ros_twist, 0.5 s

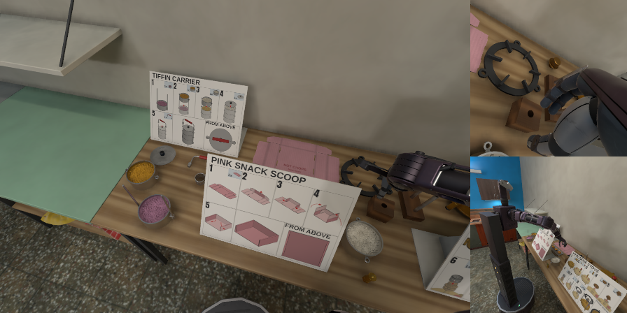R 401 -458 206, -11 -3 -99, 64 -77 -5, 34, tips 13 16 105, 20 63 105, 5 63 105, -9 34 56, -18 33 50. Base. Camera 126 -11 757, 62 -5 -78, -8 -100 0

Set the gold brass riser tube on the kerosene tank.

twist: {linear: {x: -0.158, y: 0.030, z: -0.069}, angular: {x: -0.14, y: -0.11, z: -0.18}}
gripper: {position: 0.035}
thumb: {thumb_x: 0.000, thumb_y: 0.000, thumb_z: 0.000}
index: {index_x: 0.000, index_y: 0.000, index_z: 0.000}
middle: {middle_x: 0.000, middle_y: 0.000, middle_z: 0.000}
ring: {ring_x: 0.000, ring_y: 0.000, ring_z: 0.000}
little: {little_x: 0.000, little_y: 0.000, little_z: 0.000}
cmd_vel: {linear: {x: 0.000, y: 0.000}, angular: {z: 0.000}}
